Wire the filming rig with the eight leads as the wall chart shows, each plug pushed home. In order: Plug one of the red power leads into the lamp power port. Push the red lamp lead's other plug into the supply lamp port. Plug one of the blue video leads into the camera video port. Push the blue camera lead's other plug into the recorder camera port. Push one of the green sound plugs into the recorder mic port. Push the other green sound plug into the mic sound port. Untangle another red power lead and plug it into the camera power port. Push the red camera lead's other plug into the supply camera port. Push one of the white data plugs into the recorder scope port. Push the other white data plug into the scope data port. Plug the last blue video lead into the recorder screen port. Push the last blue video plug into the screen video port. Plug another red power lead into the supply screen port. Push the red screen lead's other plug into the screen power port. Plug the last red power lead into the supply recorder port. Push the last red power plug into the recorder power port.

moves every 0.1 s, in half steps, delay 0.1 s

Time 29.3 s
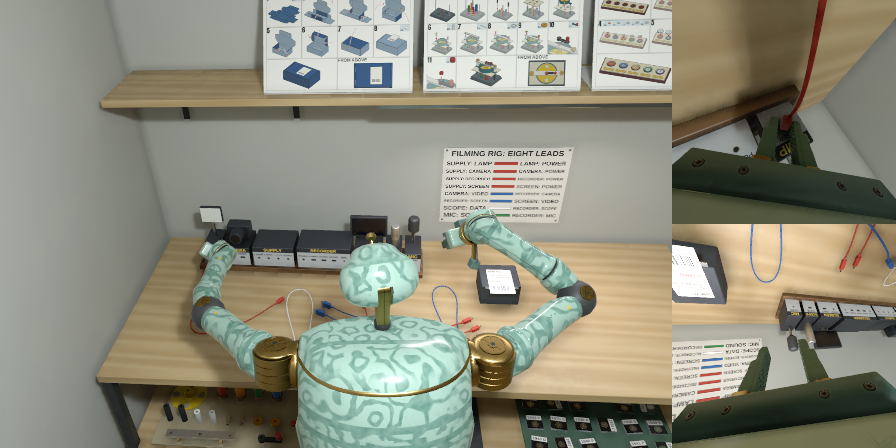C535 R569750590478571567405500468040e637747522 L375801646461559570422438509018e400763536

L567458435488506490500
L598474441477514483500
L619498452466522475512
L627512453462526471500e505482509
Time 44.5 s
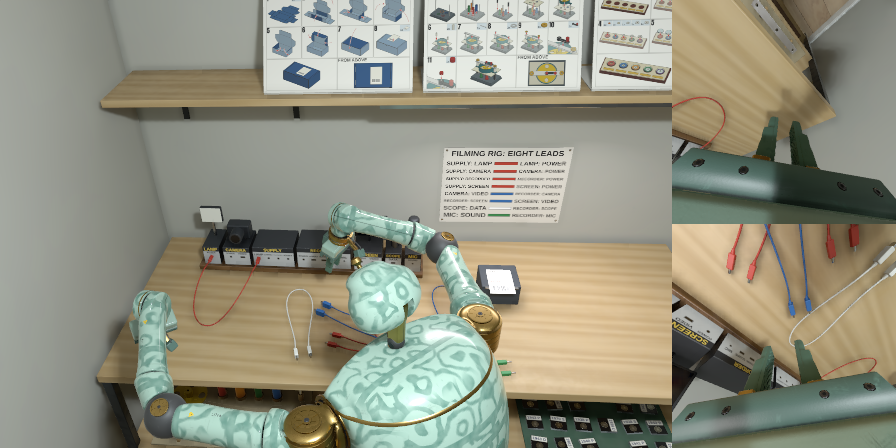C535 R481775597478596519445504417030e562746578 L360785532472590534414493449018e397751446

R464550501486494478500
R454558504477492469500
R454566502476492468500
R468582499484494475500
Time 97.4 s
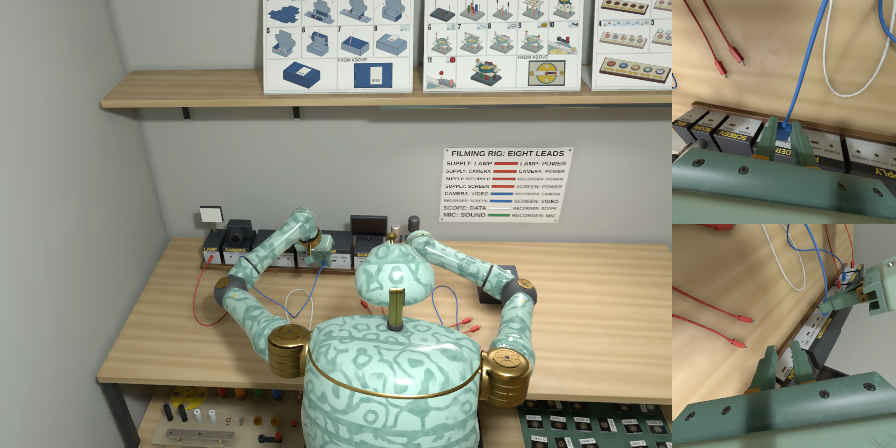C535 R513779598443571541433431525021e607757537 L473787616520594527404513526019e414758551

R520514496505490450500 L441546550507472521500
R514508497504494466500 L471568536504486512500
R507504496503496480500 L496568522
R504500498 L502550512
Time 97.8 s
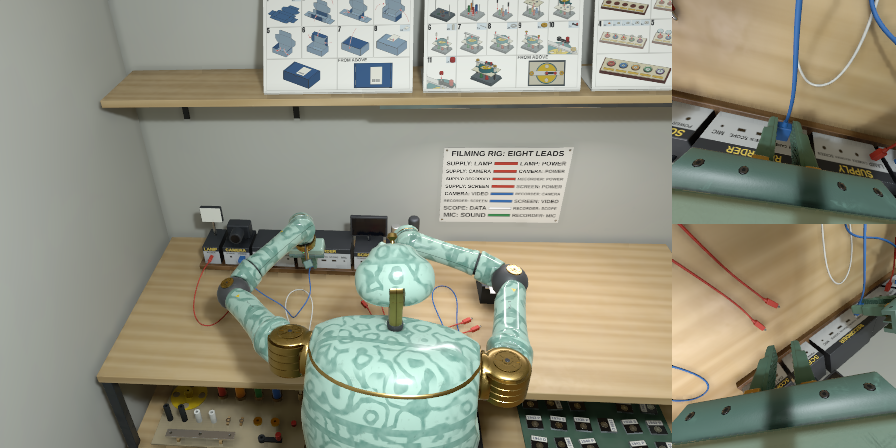C535 R517783597465584541413454520021e600747540 L463798625504594533401500510019e416760552

L503528505
hold
hold
hold
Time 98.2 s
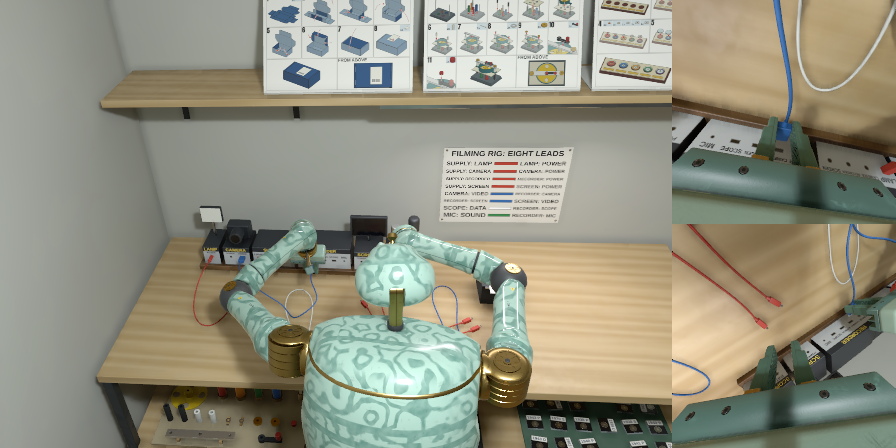C535 R517783597466585541412456519021e599746540 L463804626504594533401500511019e417763552

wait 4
R499500498
hold
R499498498
R499498498
R499498498
L500498500
L498498505
L498496513501500502500
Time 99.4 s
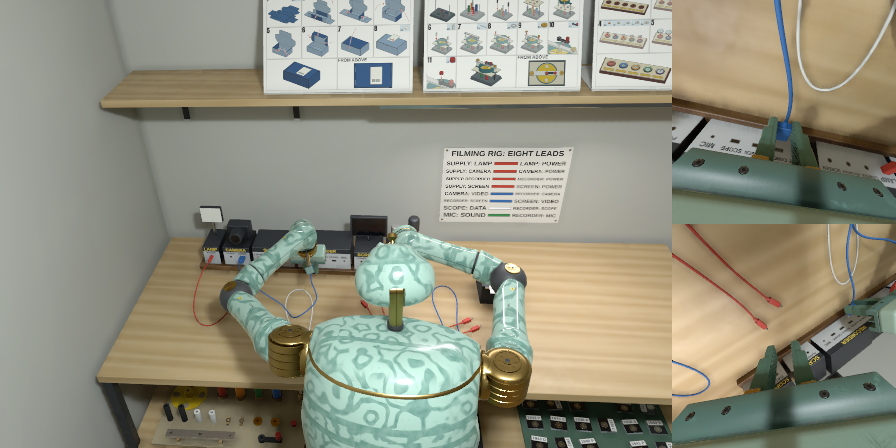C535 R517783597466585541412456519021e599746540 L463803626504594533401500511019e417763552

L498496522503502501500
L499496528503502501500
L500496525
L501496518
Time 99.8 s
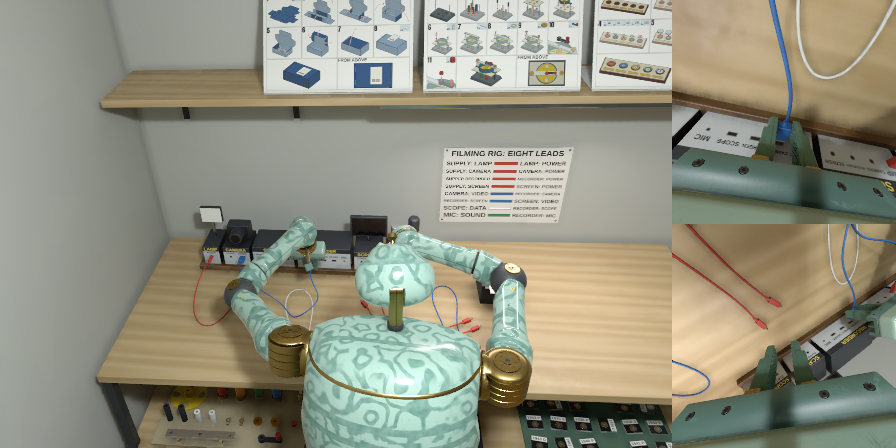C535 R517783597466585541412456519021e599746540 L462803631504594534401500511019e420763554

hold
L499496503
hold
hold
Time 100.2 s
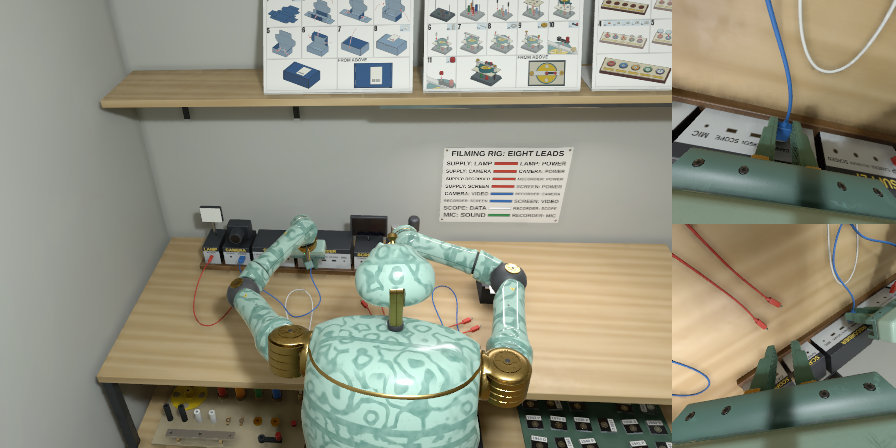C535 R517783596466585541412456519021e599746540 L463803633503594534401499512019e422763555

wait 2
L500496504
L500496509
L499496512
L500496513
hold
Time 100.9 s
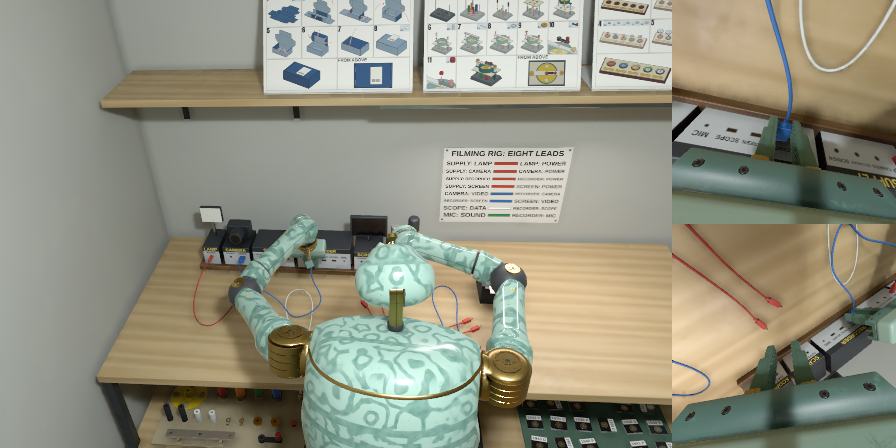C535 R517782596466585541412456519021e599746540 L463803633503594533401499512019e423763556

hold
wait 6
L499496512
hold
L500498513
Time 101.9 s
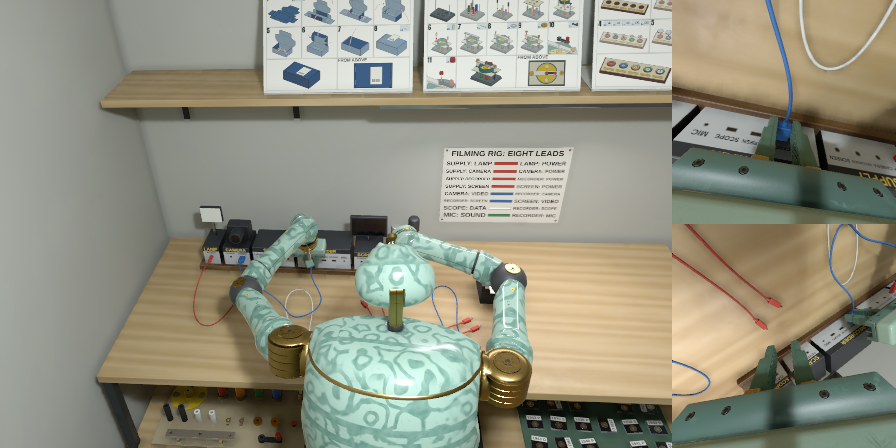C535 R517782596466585541412456519021e599746540 L463803634503595532401499512019e423763556

hold
hold
hold
L499496507
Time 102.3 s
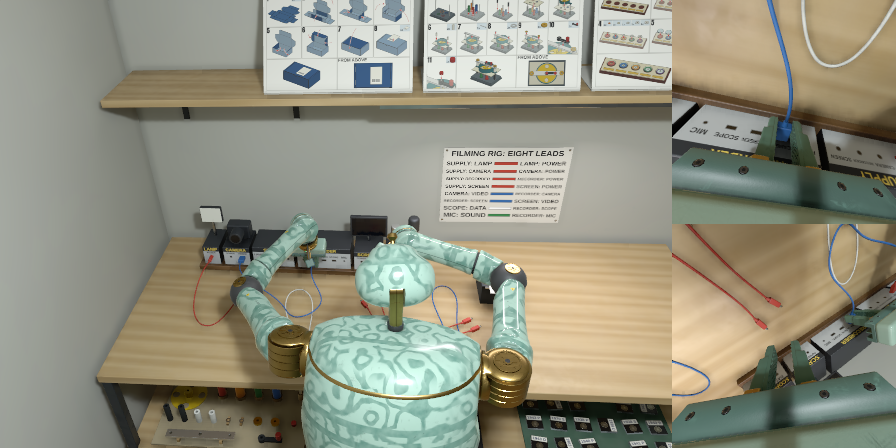C535 R517783596466585541412456519021e599746540 L463803635503594533401499512019e424763556

L500496509
hold
hold
hold
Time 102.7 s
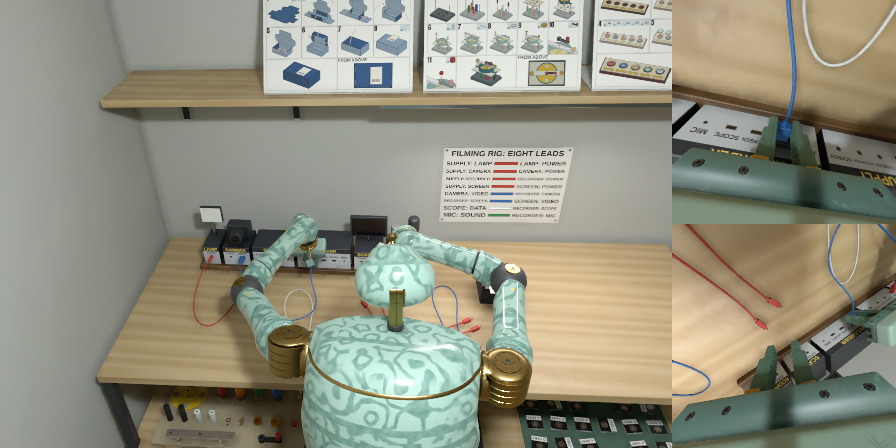C535 R517782596466585541412456519021e599746540 L463803635503594533401499512019e424763556

hold
L500500500500500500500
L499498498502500499500
L498498496504500500500
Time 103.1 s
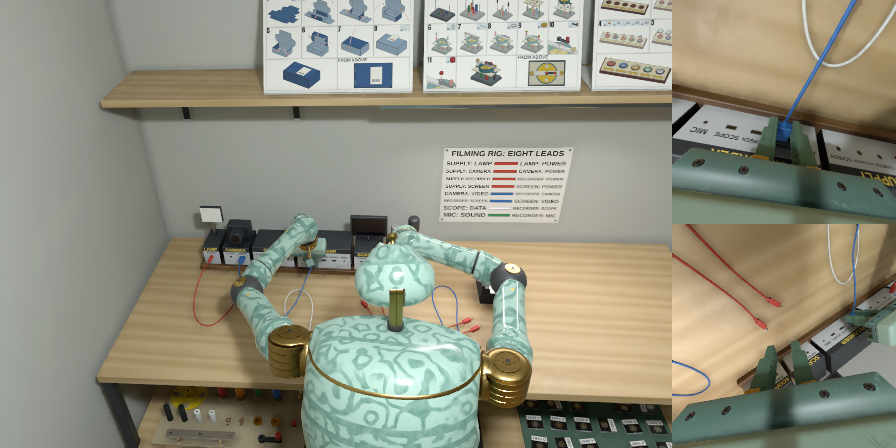C535 R517783597466585541412456519021e599746540 L463803635503594533401500512019e424763556

hold
L498496496
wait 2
L499496498
L498496501
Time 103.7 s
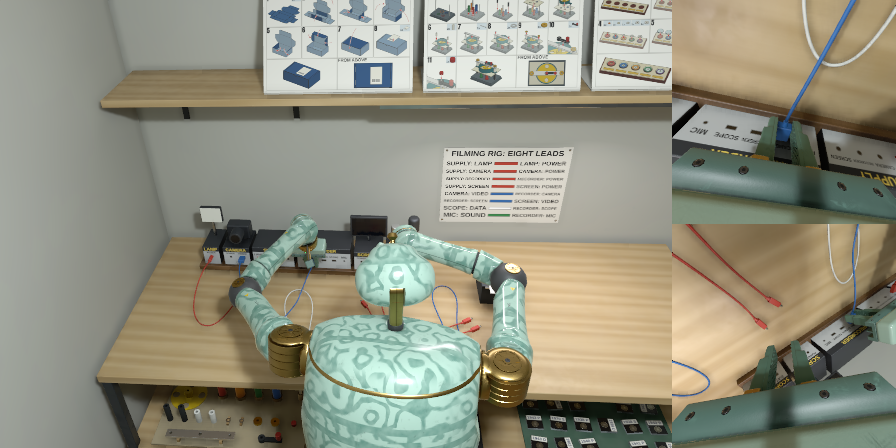C535 R517783597466585541412456519021e599746540 L463803635504594534401499512019e423763556

hold
L498496501
hold
hold
L499498498500500500500
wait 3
L499498498500500500510
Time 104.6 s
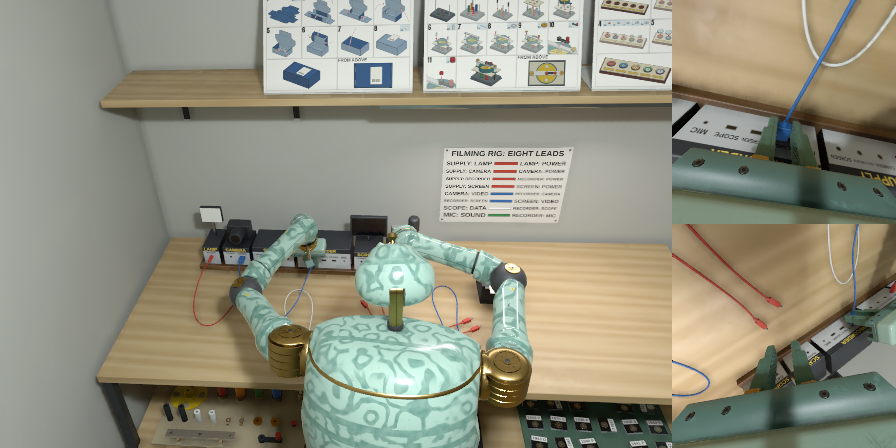C535 R517783597466585541412456519021e599746540 L463803635504594534401500512019e423763556

L500498500500500500507
hold
hold
R503498501 L500492496
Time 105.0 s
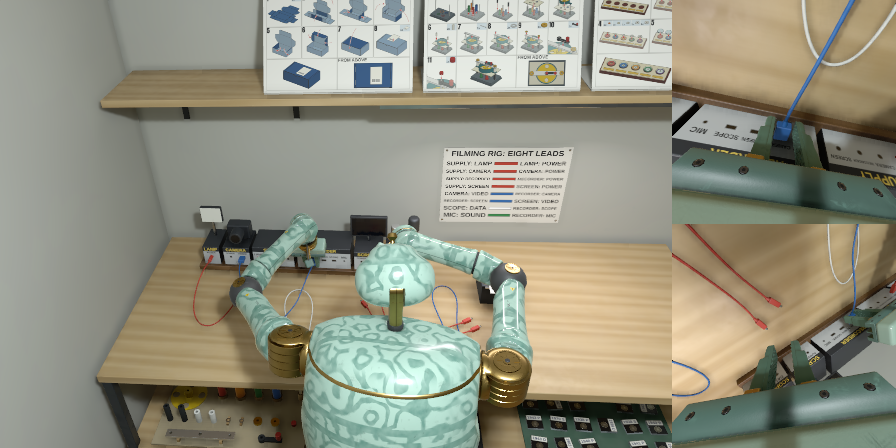C535 R517783597466585541412456519021e599746540 L463803635504594534401500512026e423763556

R511496508 L498476492503498501500
R522492515 L503458480503502501500
R537486526 L523444458502510499500
R540486528 L548446438503520496500
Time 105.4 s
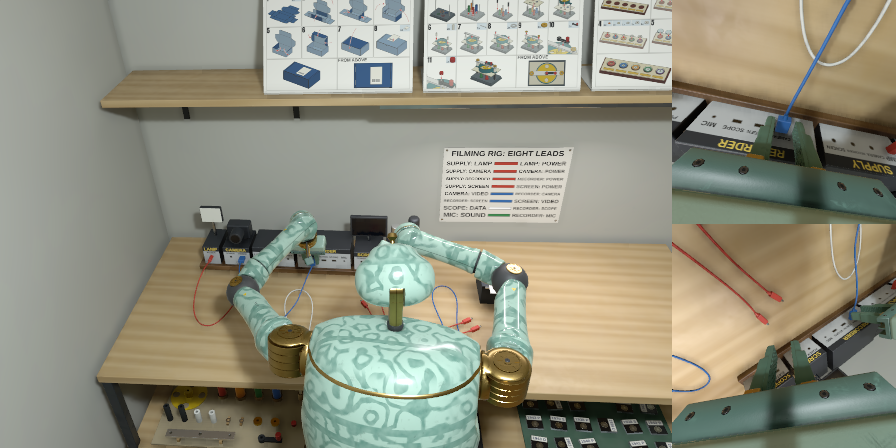C535 R520782599466585541412456519021e600746540 L464797632504594535401499513026e422761555

R530490522 L576472425504532495500
R516494512 L597498419503540494504
R510496506 L604510415503542494500
R509494504 L606512414502542492500
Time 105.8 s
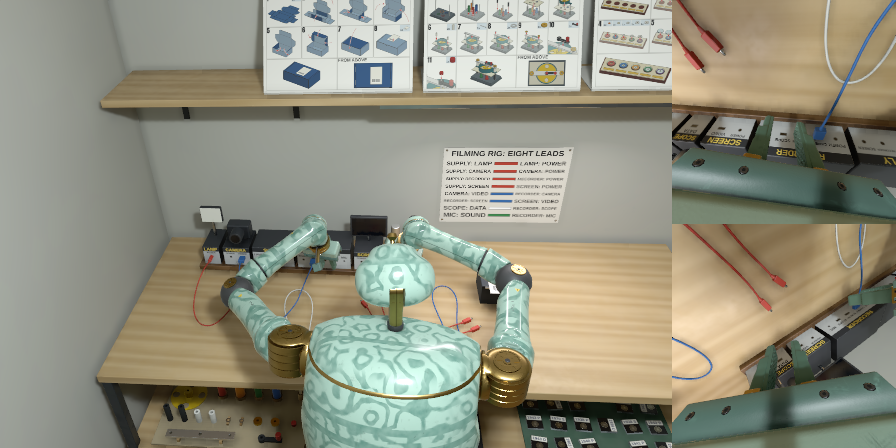C535 R525780604466585541412456519021e602746539 L480793617516592536407502536030e418761553

R509494504 L608514413502542492500
R507496505 L608516413502544492500
R506498503 L608516413502544490500
R506498503 L603516417502542490500
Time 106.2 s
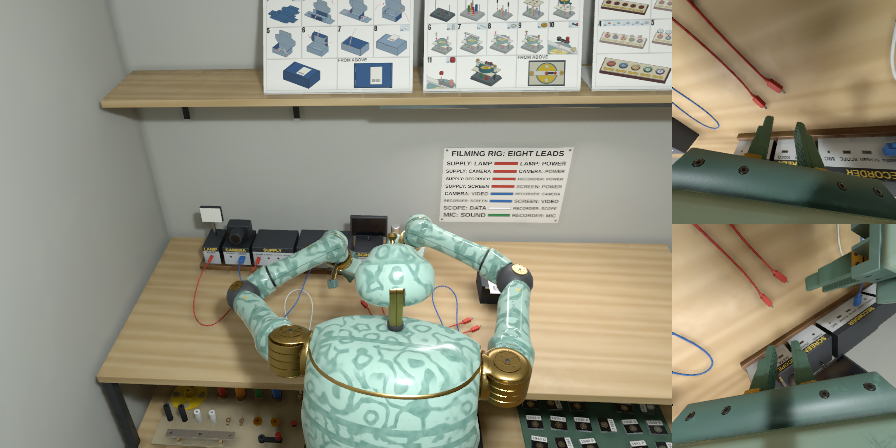C535 R527780605466585541412456519021e603746539 L502796599531590531422505562030e421765554

R504496503 L593514423502536490500
R503496501 L577512436501530493500
L553508456499522494500
R503498501 L530502475500512496500
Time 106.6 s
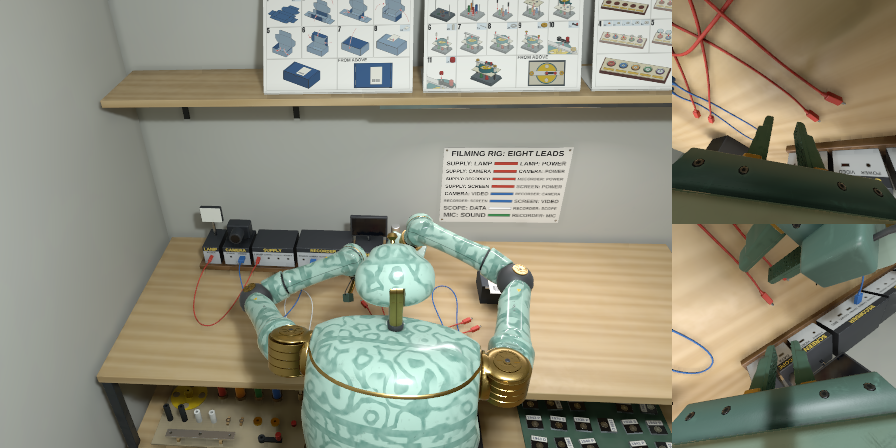C535 R528779605466585541412456519021e603746539 L520799585542588523440508579030e429770557

L512500489
L503500496500502500500
hold
hold
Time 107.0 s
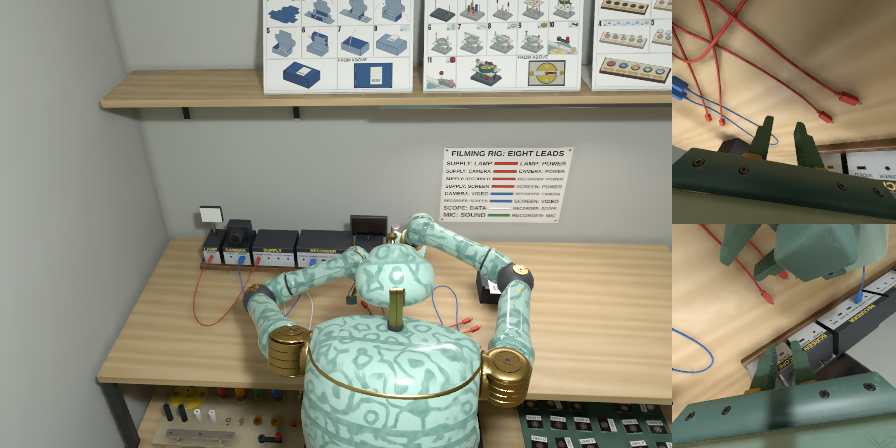C535 R528779606466585541412456519021e603746539 L523799583544587522443509582030e431772558

B500498502
B499488509
B499474519
B499460530
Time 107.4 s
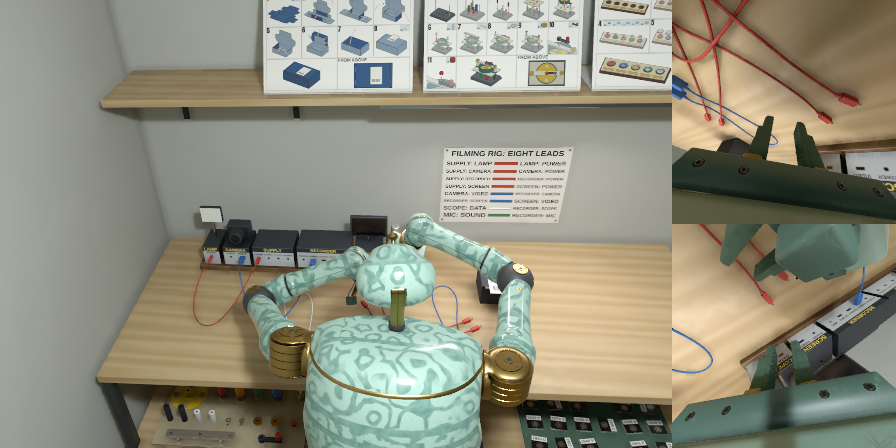C535 R528779605466585540412456517021e604746539 L523799583544587522441509580030e432772556

B499451537
B499445541
B499446541
B499450538
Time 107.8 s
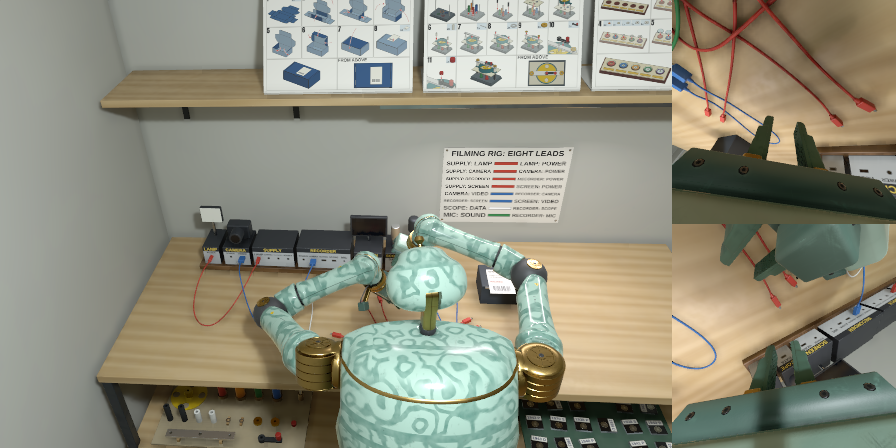C535 R532779602461585536410456507021e613746544 L529799579541587527433509574030e440772544

B499460530
B499474519
B499489508
hold
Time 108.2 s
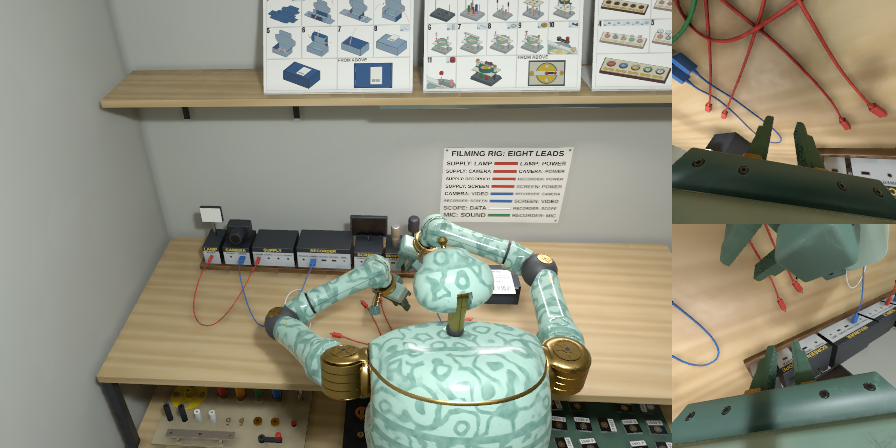C535 R535779599459585533410456501021e621746549 L534799576539587530427509568030e449772533

hold
hold
L505500497
L516502487502506499500
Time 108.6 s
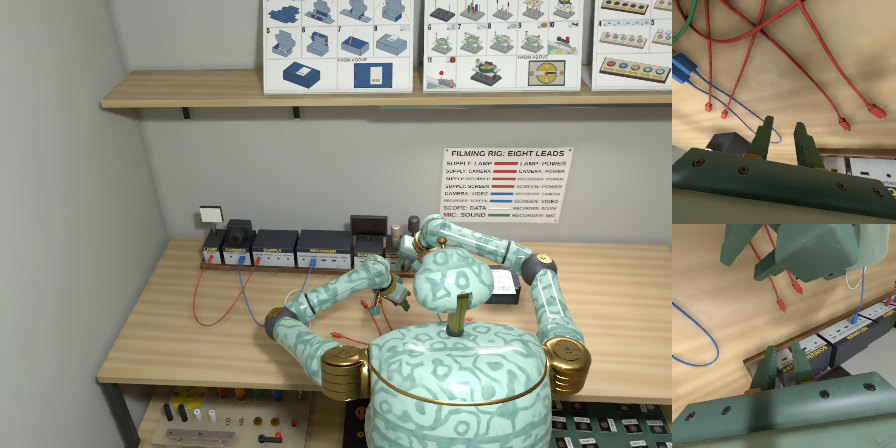C535 R534779599459585533410456501021e621746549 L534799576539587530427509568030e449772533

L535506472503514496500
L573508445503528496500
L606506423503540496500
L617494413505544497500
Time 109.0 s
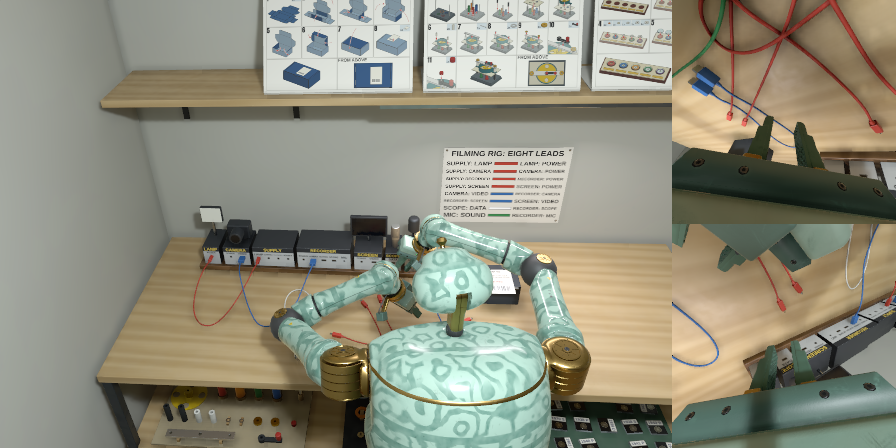C535 R534779599459585533410456501021e621746549 L545801568545586525438509578030e453774534

L617480410506544499500
L616468411505544502500e603486540
L616466411506544503500e613478537
L615474414506542503500e619480527
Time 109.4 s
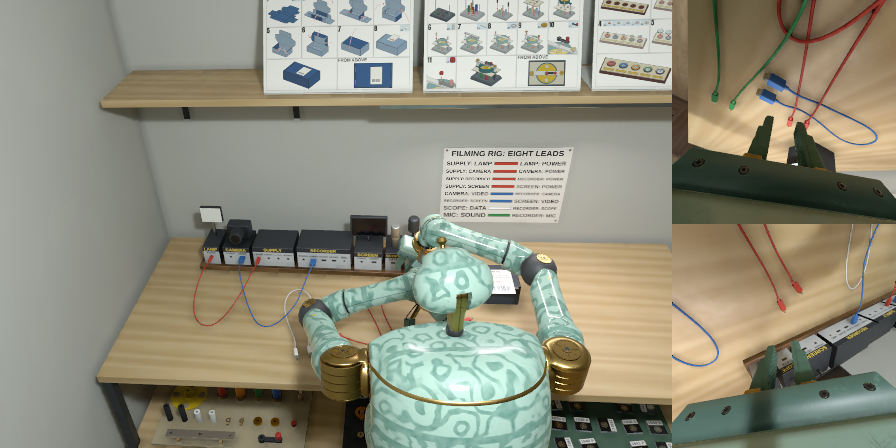C535 R534779599459585533410456501021e621746549 L570796550551585513467506594030e471774542

L614490416506540503500e621490514
L601518435505530502500e604512499
L580544455504522500500e578532485
L550548475502512499500e545538483
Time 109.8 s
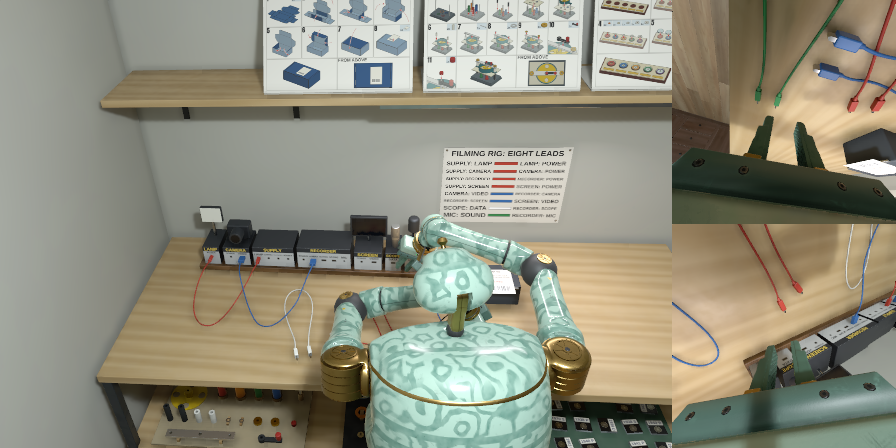C535 R534779599459585533410456501021e621746549 L592797535550586504491501600030e496772546

L525536491e519530485
L507520501e503518494
Le499508498
L499500498500500500500
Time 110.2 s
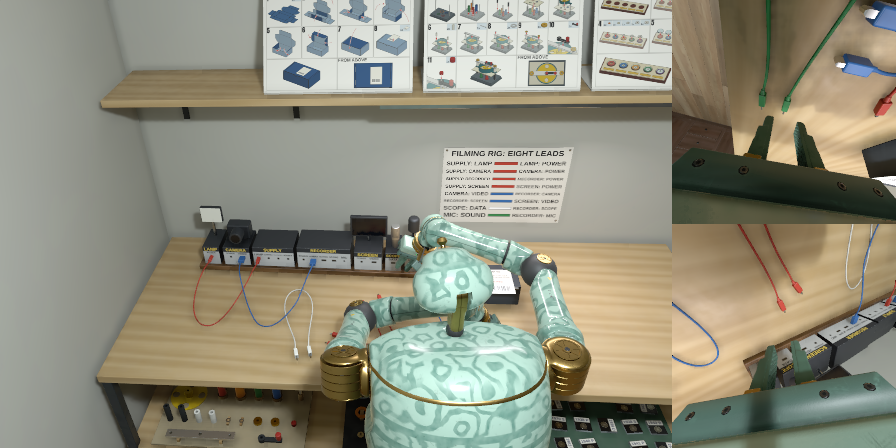C535 R534779599459585533410456501021e621746549 L597804533550586502495500600030e502777543

L499498498
hold
L500500500
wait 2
L499506498
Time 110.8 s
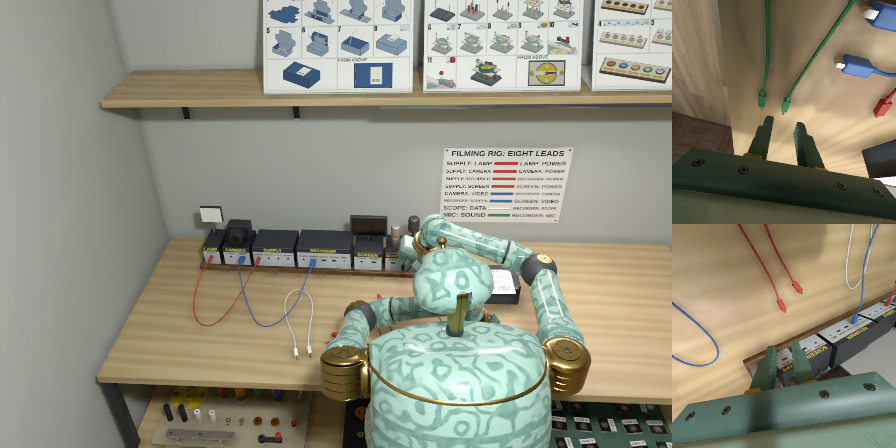C535 R534779599459585533410456501021e621746549 L597804533550586502495500600030e502778543

L499514498
L502526499
L504538500
L507540501502498499500
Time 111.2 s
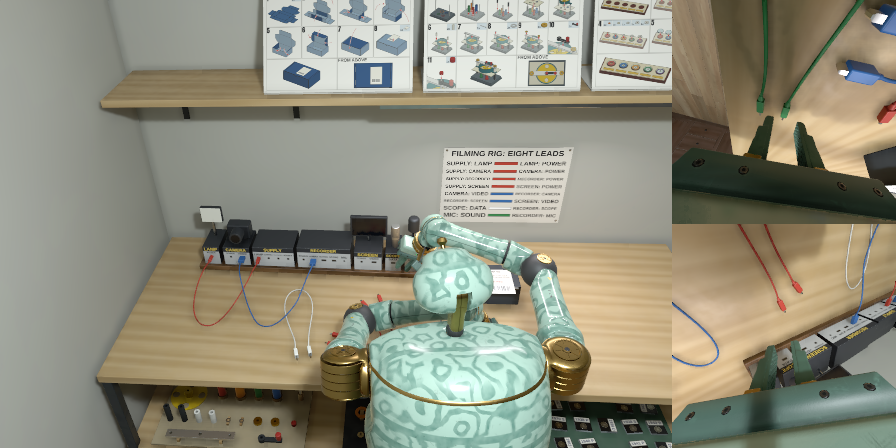C535 R534779599459585533410456501021e621746549 L598808533550586502495501600030e502780542

L510532502
L509522500
L507512501
L504504500
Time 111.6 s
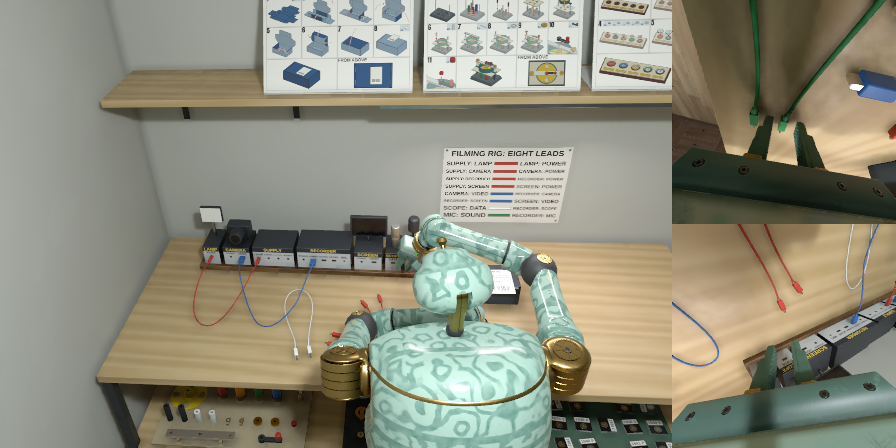C535 R534779599459585533410456501021e621746549 L599815533551586503494500600030e502784540

hold
L501500497
L501500497500500500470
hold
hold
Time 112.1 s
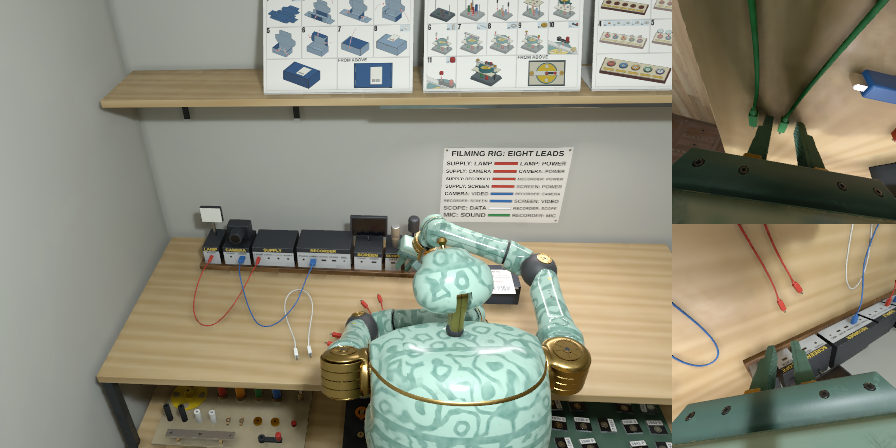C535 R534779599459585533410456501021e621746549 L600815533551586503494500600018e503785540

hold
hold
hold
R500500500499504503529 L497480499
R498502501497508506500 L491458505499500498500
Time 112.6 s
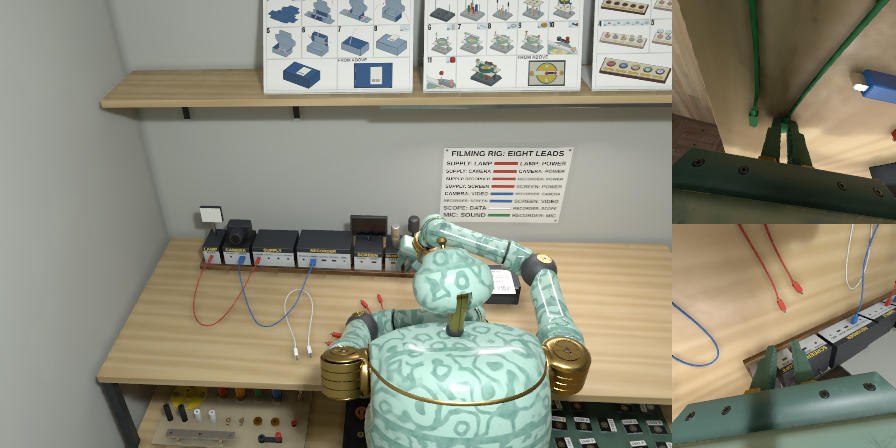C535 R534779599459585533410456501021e621746549 L600815533551586503494500600010e503785540

R497504504493512513500 L474426519499496494500
R499506507492518518500 L453402534499494489500e451456522
R499508507493518520500 L435398548498492488500e428462518
R498506505494516519500 L424402557498490483500
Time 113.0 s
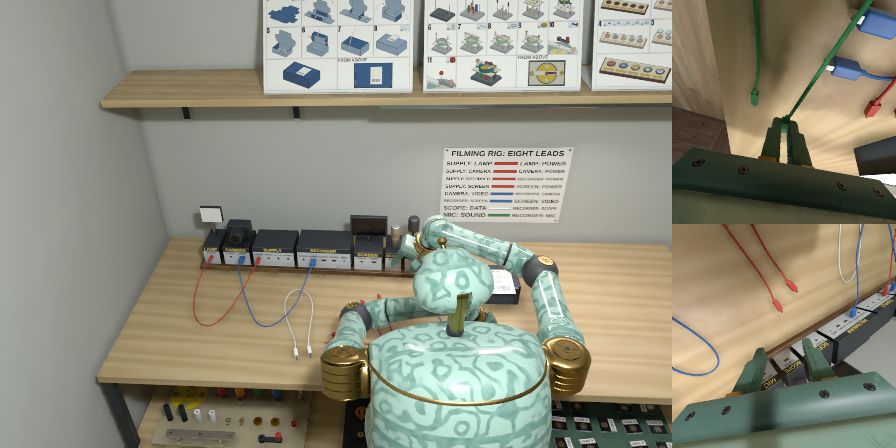C535 R534780601455583533415449510050e623748549 L595801537554584504492501600010e497778544

R498504505497514515500 L423404559499488480500
R498504505498512513500 L427398555499488480500
R498502505498510513500 L440388546499488480500
R500502504498510513500 L453376539500488479500e454454502
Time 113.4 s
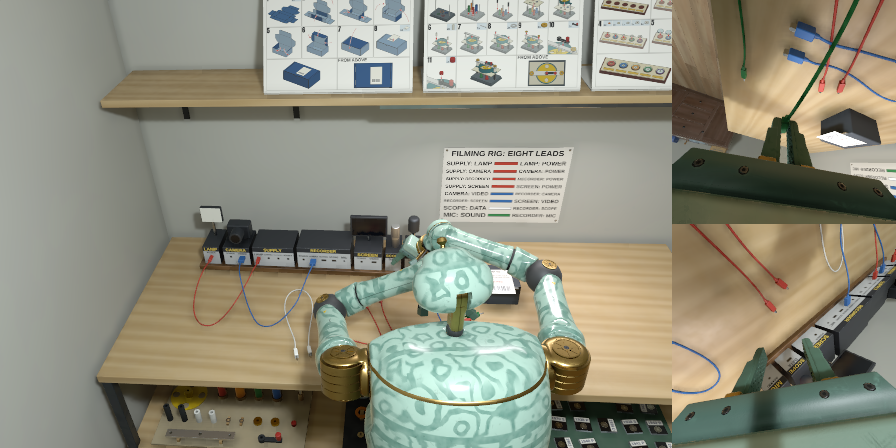C535 R534781602449578536423440521050e625751548 L579780549564576508484504599010e480771545

R499502503499510512500 L464370531499486478500e468450504
R499502503498508510500 L472368524499486478500e477442503
R499502503498508510500 L479364520500486479500e484436504
R499502503500508509500 L483360516500488479500e493432504
